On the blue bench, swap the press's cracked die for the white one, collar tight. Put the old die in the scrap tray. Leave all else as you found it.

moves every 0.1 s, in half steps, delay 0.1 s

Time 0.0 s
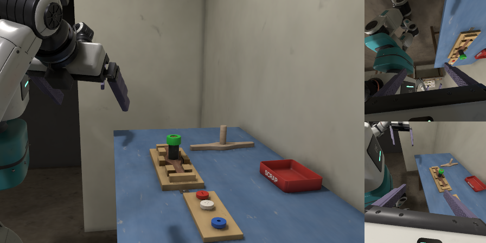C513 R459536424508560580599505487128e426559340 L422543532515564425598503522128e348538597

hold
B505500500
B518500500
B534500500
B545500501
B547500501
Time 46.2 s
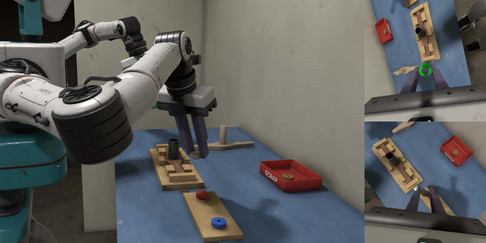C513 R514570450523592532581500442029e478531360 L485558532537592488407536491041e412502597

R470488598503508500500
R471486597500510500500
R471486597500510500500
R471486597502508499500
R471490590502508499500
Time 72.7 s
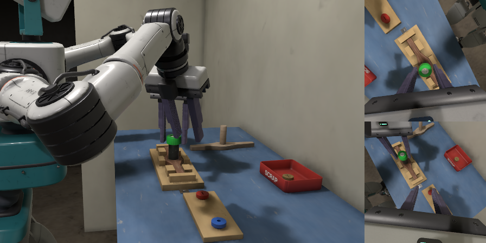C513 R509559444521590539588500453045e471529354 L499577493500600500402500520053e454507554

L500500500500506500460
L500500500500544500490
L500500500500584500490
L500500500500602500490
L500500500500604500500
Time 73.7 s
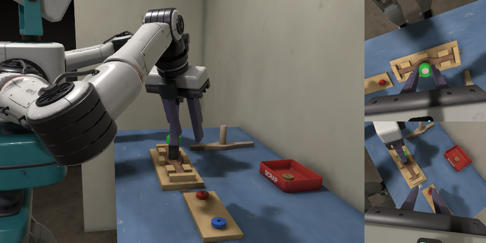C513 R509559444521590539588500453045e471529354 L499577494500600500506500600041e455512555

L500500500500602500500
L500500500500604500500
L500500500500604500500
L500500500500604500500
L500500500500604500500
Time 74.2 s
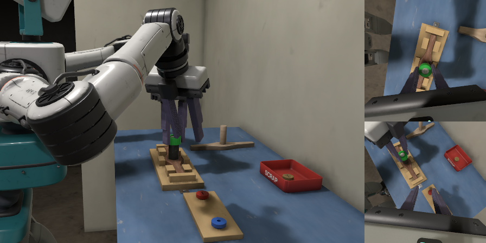C513 R509559444521590539588500453045e471529354 L499577494500600500587500550041e456515555

L500500500500604500500
L500500500500604500500
L499500498500604500500
L499500498500604500500
L499500498500604500500
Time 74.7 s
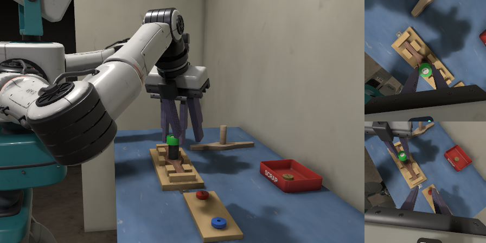C513 R509559444521590539588500453045e471529354 L499577494500600500589500454041e457518555

L500500500500604500500
L500500500500604500500
L500500500500606500500
L499500498500610500500
L497500500500604500500
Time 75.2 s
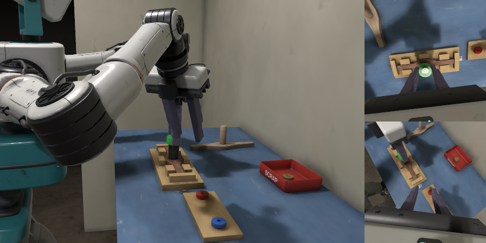C513 R509559444521590539588500453045e471529354 L499577493500600500512500401042e457520555

L500500500500566500500
hold
hold
hold
L500500500500504500524
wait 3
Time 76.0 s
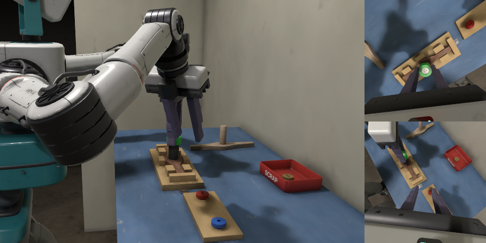C513 R509559444521590539588500453045e471529354 L499577493500600500474500403041e457521555

hold
hold
hold
hold
L498486501
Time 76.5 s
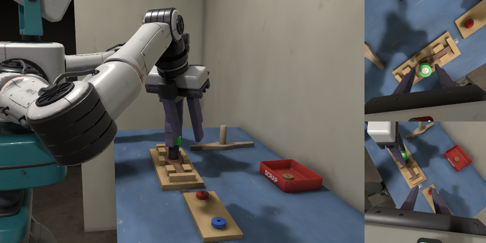C513 R509559444521590539588500453045e471529354 L499577493500600500473500404065e457521555

L498468501
L498448504500500497500
L494438512499496496500
L481446536498490487500e473468551
L469460559495484476500
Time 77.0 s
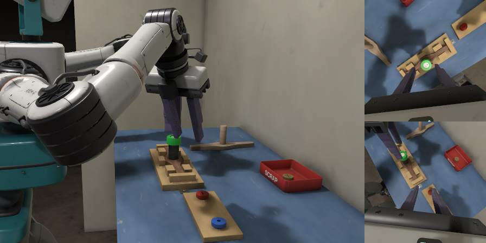C513 R509559444521590539588500453045e471529354 L498565496503600499475500403065e456515556

L463468571493482473500
L461470572493482473500
L464472570494480475500
L465476567495482476500
L473482551497486482500
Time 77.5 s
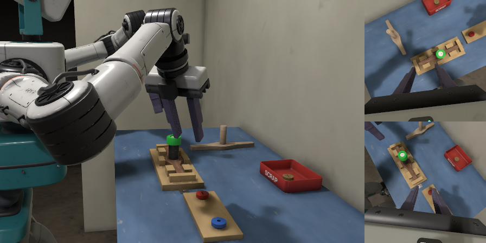C513 R509559444521590539588500453045e471529354 L487557515530595497492499400065e440512581

L483488534497490490500
L493494517
hold
L500500500500500500500
hold
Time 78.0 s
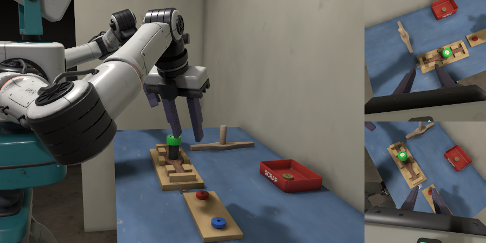C513 R509559444521590539588500453045e471529354 L484554521537593497498498400065e430513590

hold
hold
hold
hold
hold
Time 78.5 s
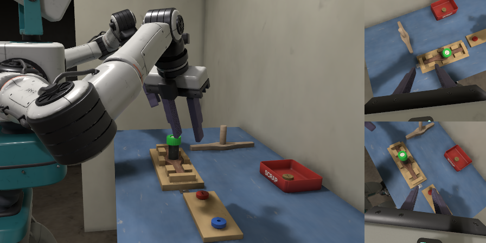C513 R509559444521590539588500453045e471529354 L484554521538593497498498400065e430513590

hold
hold
hold
hold
hold
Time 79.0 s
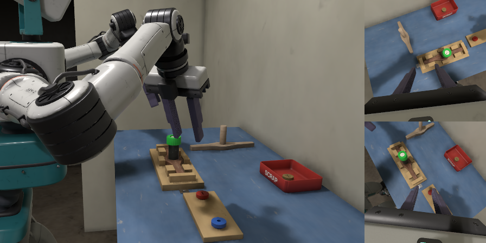C513 R509559444521590539588500453045e471529354 L484554521538593497498498400065e430513590

done
